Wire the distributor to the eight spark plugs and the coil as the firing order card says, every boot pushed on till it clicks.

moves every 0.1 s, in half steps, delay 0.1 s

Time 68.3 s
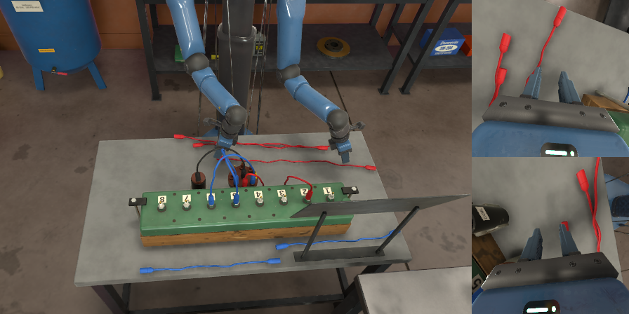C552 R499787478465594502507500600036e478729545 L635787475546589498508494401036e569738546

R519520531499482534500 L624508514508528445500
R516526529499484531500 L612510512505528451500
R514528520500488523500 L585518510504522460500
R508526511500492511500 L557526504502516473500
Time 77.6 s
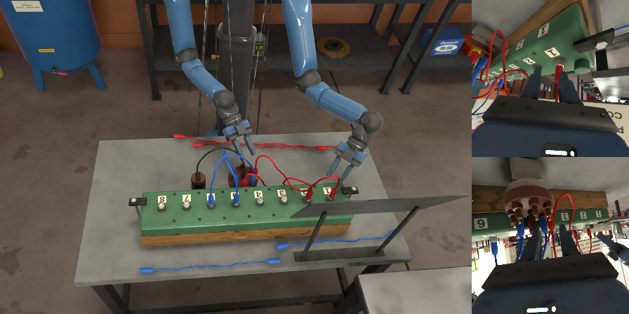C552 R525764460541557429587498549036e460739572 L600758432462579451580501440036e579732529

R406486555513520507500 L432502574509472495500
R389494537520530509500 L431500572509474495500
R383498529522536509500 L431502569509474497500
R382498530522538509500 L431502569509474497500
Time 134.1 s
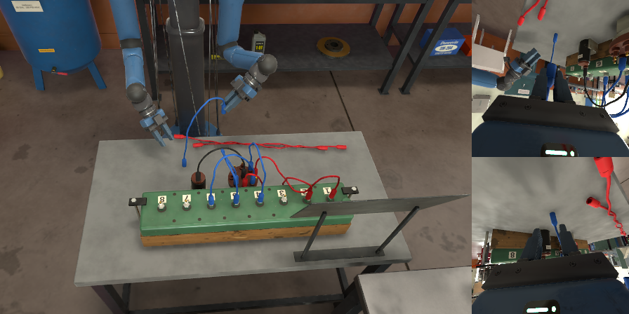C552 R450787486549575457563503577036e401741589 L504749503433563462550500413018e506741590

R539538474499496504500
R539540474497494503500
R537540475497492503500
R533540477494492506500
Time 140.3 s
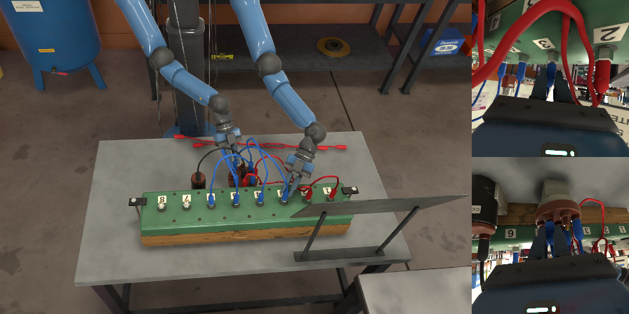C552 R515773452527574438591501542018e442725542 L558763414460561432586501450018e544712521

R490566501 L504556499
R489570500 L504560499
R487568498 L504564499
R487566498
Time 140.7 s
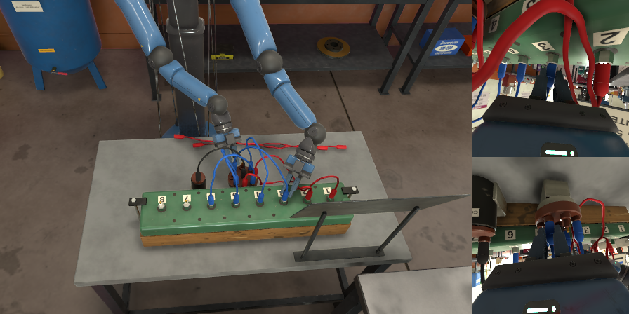C552 R515774452529572437591500542018e442725542 L558763414459559431586501449018e546709519

R487566498 L507564499514498497500
hold
hold
R492538500514502512510 L503536500514498497511
R494514500514502512506 L501512501
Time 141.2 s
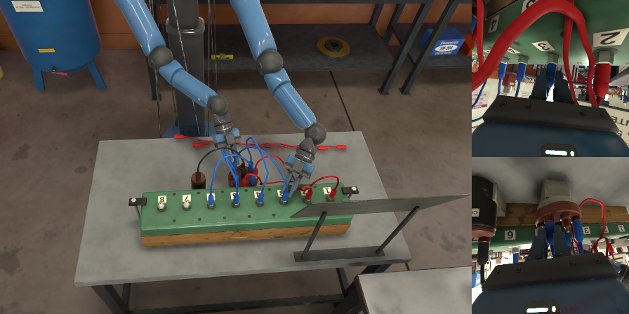C552 R515774452529572437591500542018e442725542 L558763414459559431586501449018e546709519

R494508500 L501506501511500497500
R494508503
R497490506 L504500507
R497486511 L505488511
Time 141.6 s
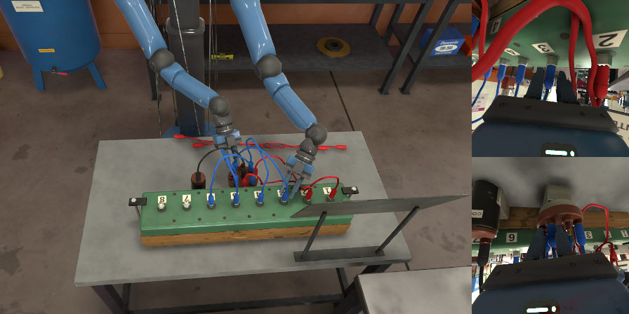C552 R514775453525577441591502542024e442725542 L559764414459563434586503450029e544713522

R494480517 L512474519
R488472525500500500512 L518458524500500500508
R484466535 L516436526
R479464545 L516420526501500499500
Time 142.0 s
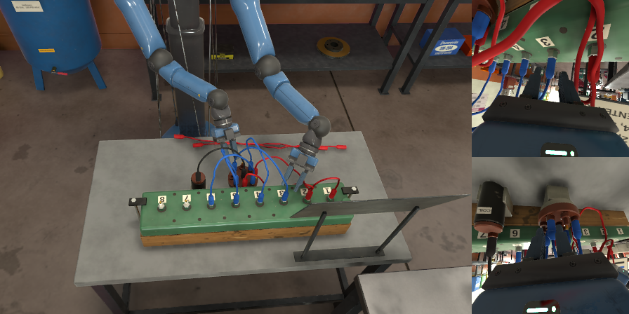C552 R512769458525577441591502542024e438729547 L562755419460564434586503450036e544717526

R471478556504496501500 L523428539509508492500
R462496562508490506500 L534450556520518483500
R455518560515480513500 L551490579530524474500
R449534557522472517500 L566524595537530467500
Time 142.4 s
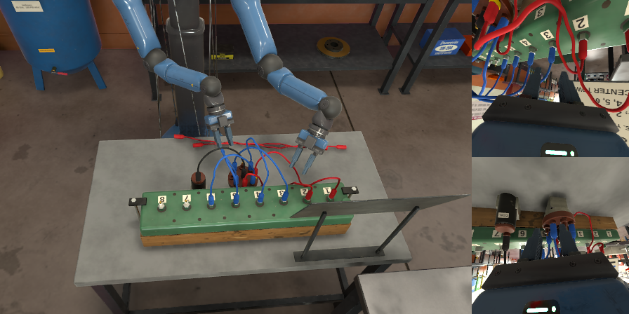C552 R505766469526580446588503547036e433733553 L568744428461573444582500443037e546716527

R447540554524468519500 L573542599539532463500
R447538551524466522500 L574550598538532461500
R445536553522466523500 L575556595536532460500
R444536554521468524500 L577558592533532460500
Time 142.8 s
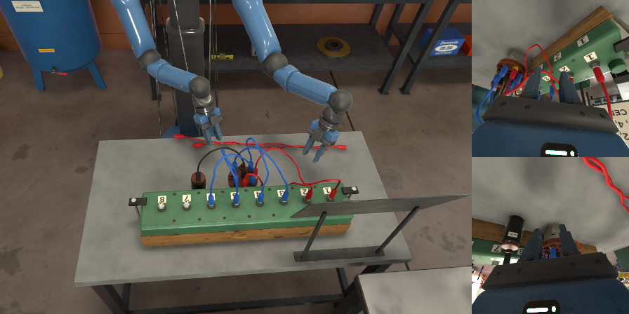C552 R494774481523592467574505567036e426736556 L584754449476594475566497425037e551714527

R442538553519468526500 L577562589531532457500
R442538550516466526500 L579562588529532455500
R441542548515466527500 L578562586526530452500
R440542547512466527500 L578560584522530451500
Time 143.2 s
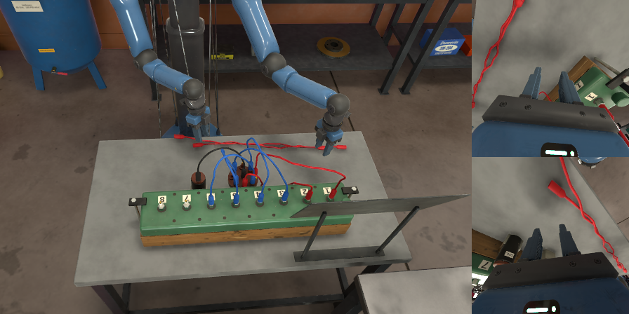C552 R481782493511598485553507585036e422738559 L601767468505600499546497411037e550717531

R440538547511466528500 L579558585521532449500
R441530546511468528500 L579552585519534448500
R443522547512470530500 L578550586517534448500
R444512546514472531500 L578546584512534446500
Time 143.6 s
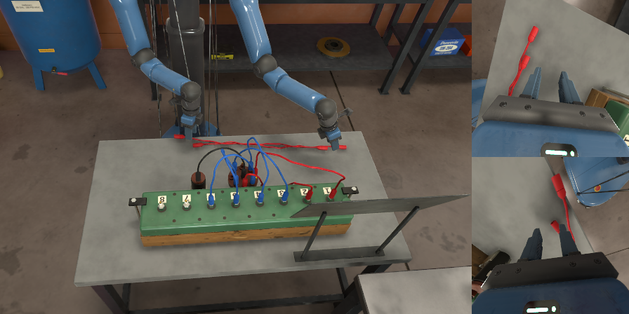C552 R468790503493600494528508596036e418739564 L618779486542591507522497403037e544727542

R448508544515474533500 L573546579509534449500
R453508540514476531500 L565544571508532453500
R463516530509482524500 L546544550505526465500
R476524521507490516500 L526542533500516477500
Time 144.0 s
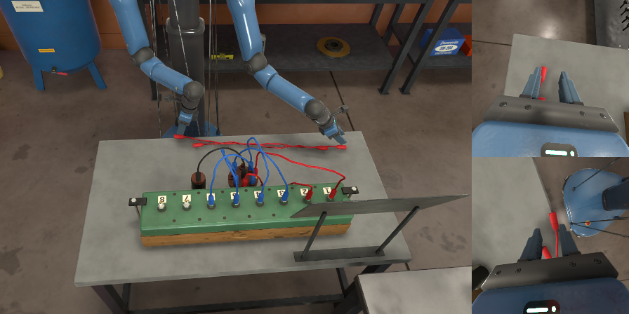C552 R457792513470596501508502600036e417740566 L634789502571571499498500400037e535735557

R488520511504496507500 L512530516499508487500
R496512501 L504516504
hold
R501500499500500500500
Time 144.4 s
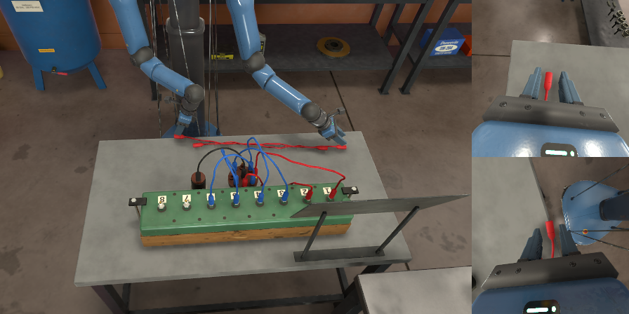C552 R455796514466594502505500600036e416740567 L636794505576565494493500400037e534737560

hold
hold
R500506500500498500500 L500508500
R501516499500494500500 L500516500
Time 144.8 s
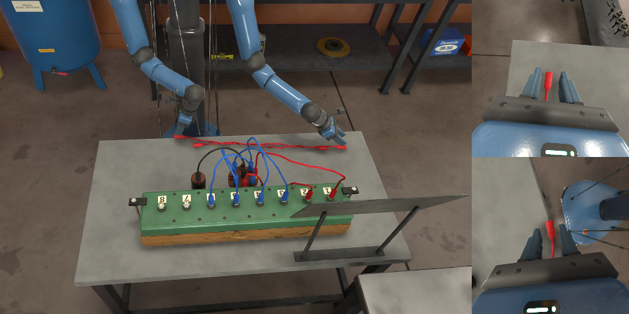C552 R455796514466594502505500600036e416740567 L636794505576565494493500400037e534737560

R503526497499490501500 L501526499501500499500
R501534496499488501500 L501534499
R500536497500486503500 L500536497500500497500
R499534499500486503464 L500534500500500497464
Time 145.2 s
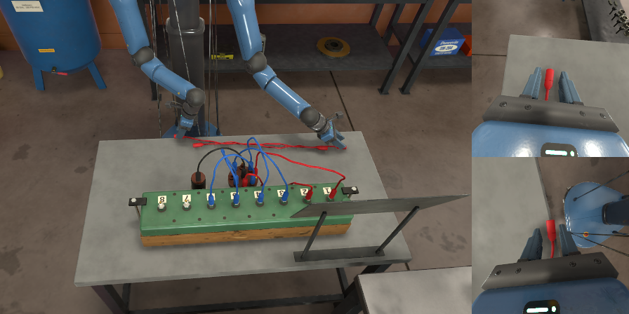C552 R455802514464593499497500600036e417740567 L636801505576564495493501400037e535736559

R500522500500490500500 L499524501
R500512500500494500500 L499512501
hold
L500500500
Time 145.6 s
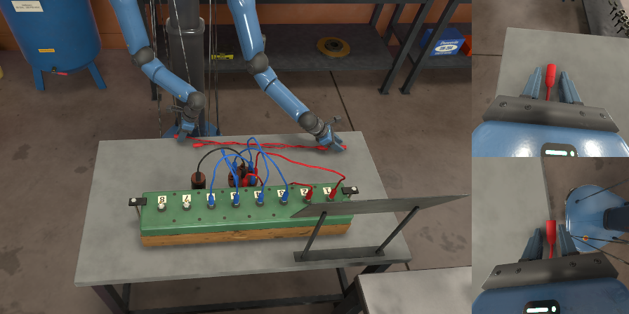C552 R455807513464593497490500600019e417740567 L636805505577563495493501400024e537735557

R500500500
R500500500
R500496500
R500492500
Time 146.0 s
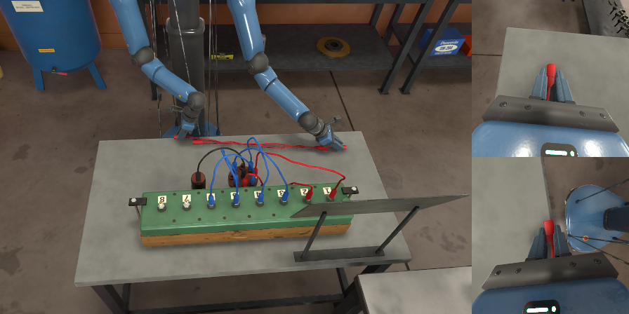C552 R455806513464593497490500600018e417740567 L636805505577563495493501400018e537735557

R500484500
R500478500
R499476501
R500480500
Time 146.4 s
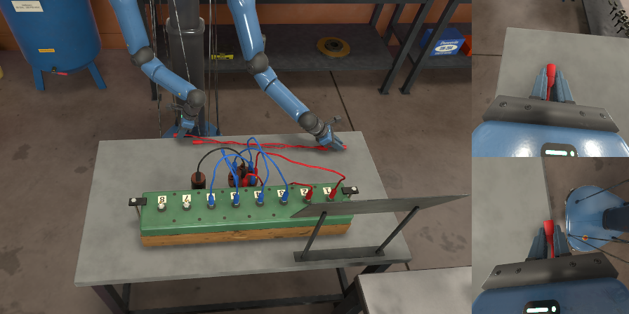C552 R455803513464593496490500599018e417740568 L636805505577563495493501400018e537735557

R500488500
hold
hold
hold
R492496500499500499500
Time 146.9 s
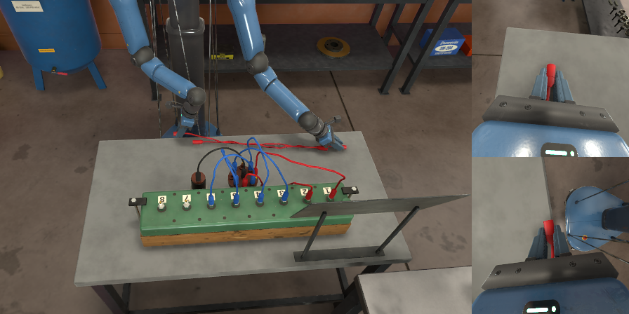C552 R455801513464593497490500600018e416740568 L636805505577563495493501400018e537735557

R480494497
R462490489500500497500
R444486485501500496500
R428480480501498496500
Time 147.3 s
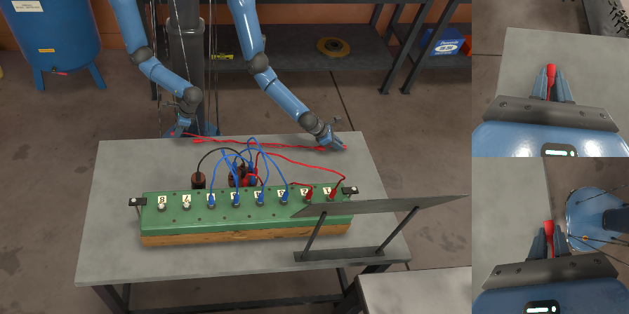C552 R451799512465594496490500600018e413741570 L636805505577563495493501400018e537735557

R417478477500498497500
R413478476500498497500
R410478476500498497500
R411478474499496499500
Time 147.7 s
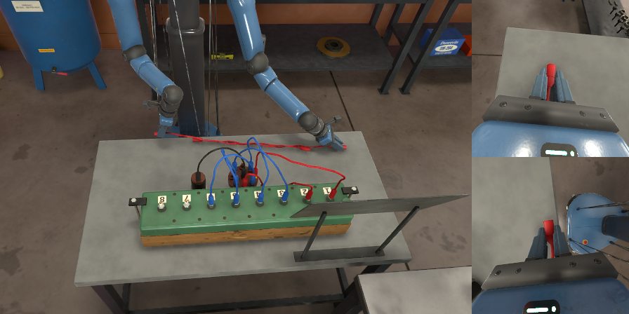C552 R431794507469595497489500599018e405742577 L636805505577563495493501400018e537735557

R410478473
R411478471499496501500
R411478471
R410478470500496500500
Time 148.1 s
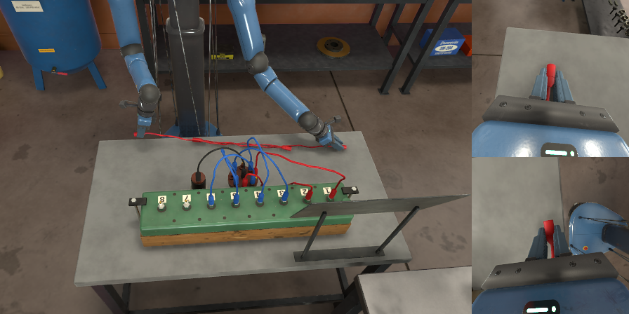C552 R414790502470595496486500599018e404742579 L636805505577563495493501400018e537735557

R410478470499496501500
R411478469500496503500
R411480469500494503500
R411480469500494503500
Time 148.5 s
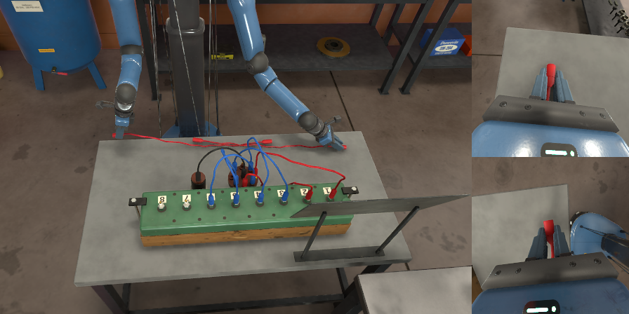C552 R394786496470595495483500599018e404742578 L636805505577563495493501400018e537735557

R411478469499494504500
R411480469
R411480469500496503500
R414480469500494503500
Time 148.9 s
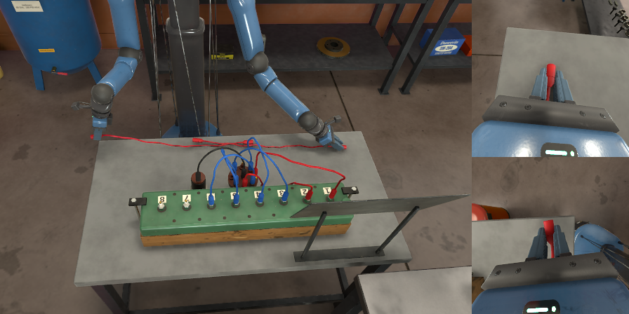C552 R374781489469595493480500598018e403741571 L636805505577563495493501400018e537735557

R421482470499494504500
R435486476499496504500
R452488482499496501500
R470492490499498501500
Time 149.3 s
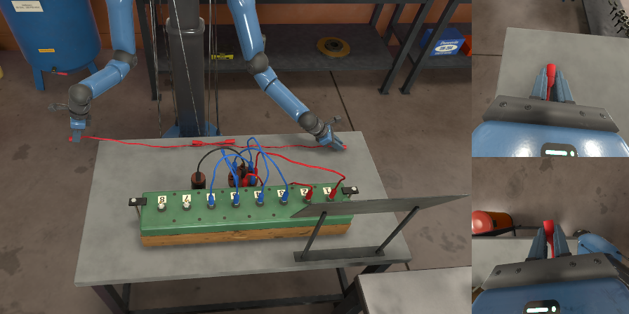C552 R357778483468594492476500597018e399740563 L636805505577563495493501400018e537735557

R487496496
hold
hold
R500500500
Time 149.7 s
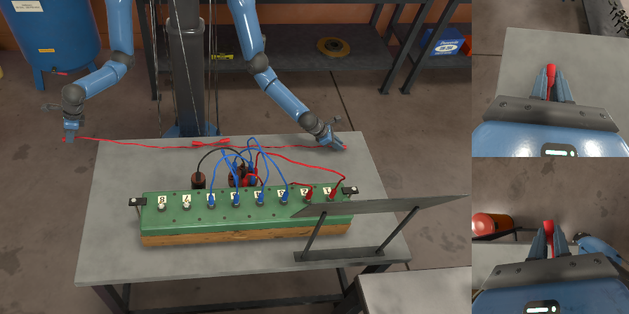C552 R353777482467594491475500597018e398740561 L636805505577563495493501400018e537735557

hold
R499500499
R492498497
R483496494
R468496487
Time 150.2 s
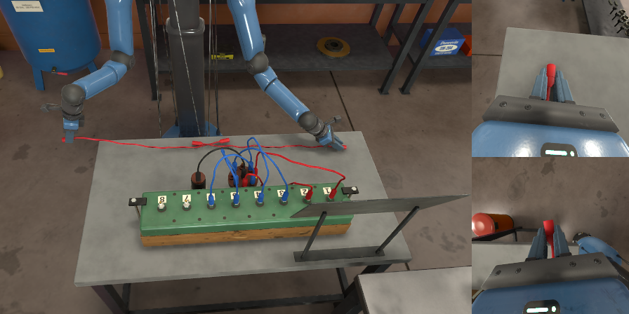C552 R352777482467594491475500597018e397740560 L636805505577563495493501400018e537735557

R452494479
R437492472
R427492470 L500500500500500500512
R423492469
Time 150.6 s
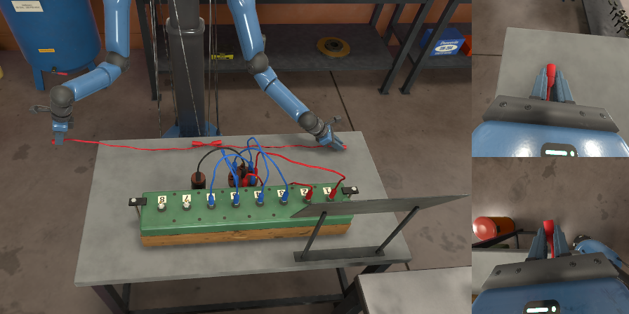C552 R340776477467594491475500597018e391737551 L636805505577563495493501400018e537735557

R421490467500502503500
R423488466
R424488467500500500500 L500498500
R426490469 L500490500
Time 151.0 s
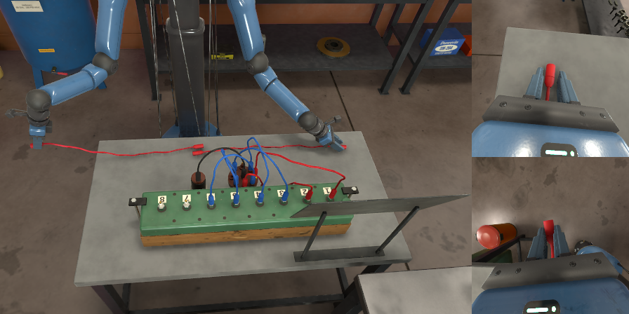C552 R325774470466594492476500597018e384732543 L636805505577563495493501400030e537735557

R431490472 L493478501500498500506
R442492478 L473464498499498501500
R456494484 L451456495497496503500
R475496491 L417464494499494504500
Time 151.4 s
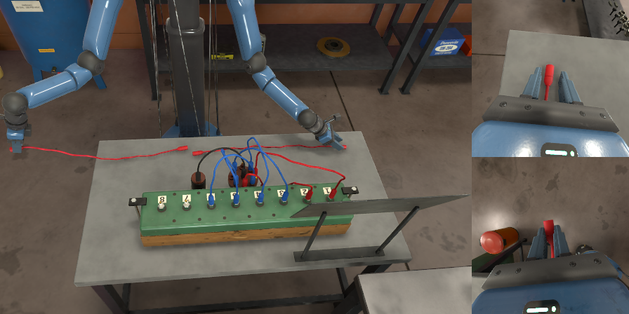C552 R309772464467594492475500597018e372723534 L632800504577564495494500400036e531738561

R489496497500502500500 L390476489498494507500
L379488489497494508500
R500500500500500500500 L376496489497492508500
L374500490498492510500
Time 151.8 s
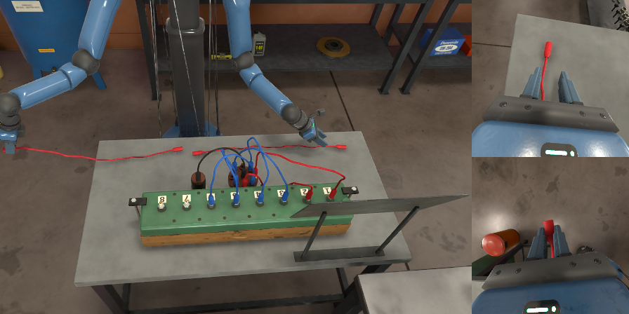C552 R306772463467594492476500597018e371722533 L611795503574567497498498400036e521740567

L374500490500494508500
L374498490500496508500
R500498500 L374496490498494510500
L373496489497494511500
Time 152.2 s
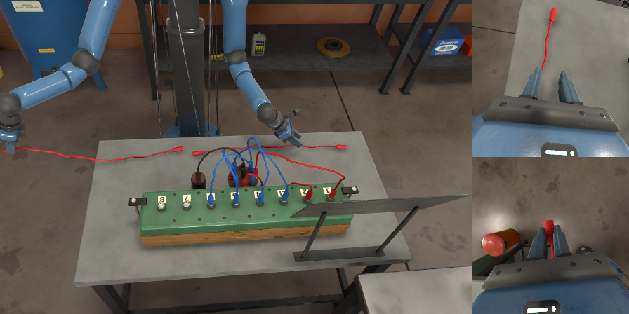C552 R306772463467594492476500597018e371722533 L580794501569573500503497400036e513742576

L374498488497496511500
L374500488497496511500
L373500486496496513500
L372504485496498513500
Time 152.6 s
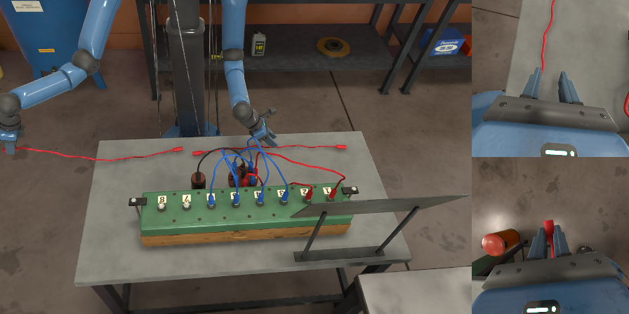C552 R306772463467594492476500597018e371722533 L552793498563578500507495400036e512742578

L373506483496498513500
L372508482494496514500
L372508482495496515500
L372508485497496514500
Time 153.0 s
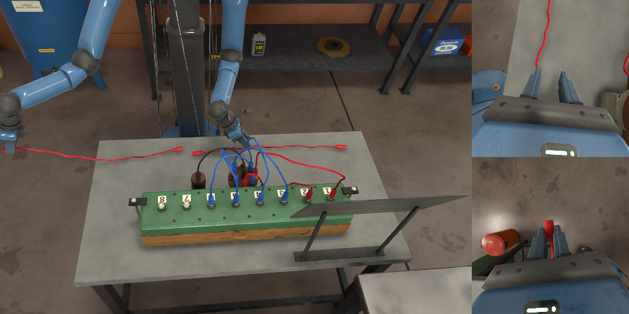C552 R306772463467594492476500597018e371722533 L524794495556583498509492401036e510742573

L373506486497496511500
L372504488498496510500
L371500490500494508500
L370494495501492507500
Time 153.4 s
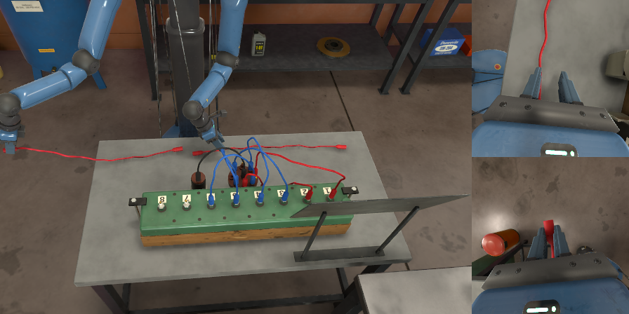C552 R306772463467594492476500597018e371722533 L497795493549587498512491401036e503740564

L371490499506492506500
L378490503507490504500
L388490505508490503500
L408496505508492503500
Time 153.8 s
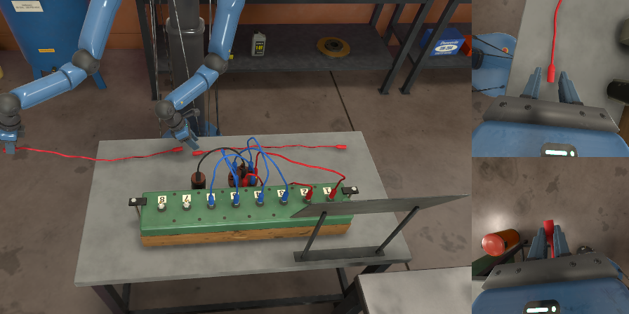C552 R306772463467594492476500597018e371722533 L473794494547588503518494402036e493736555

L432502504507494502500
L462506504
L484506501501498501500
L497506500
